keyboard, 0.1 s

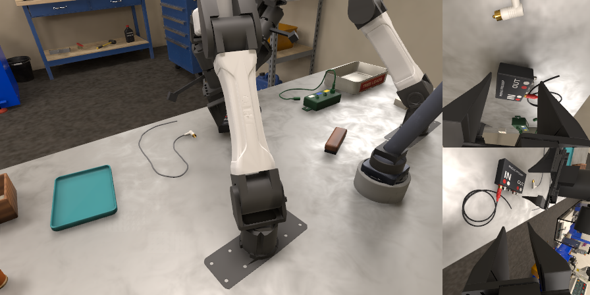R 84 293 881, -57 69 -44, -51 -72 -48, 35. L -30 394 756, 32 94 5, -14 0 99, 75. Camera 437, -2 56 83, 100 4 0

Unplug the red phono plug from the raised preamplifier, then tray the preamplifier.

L> d3 f3
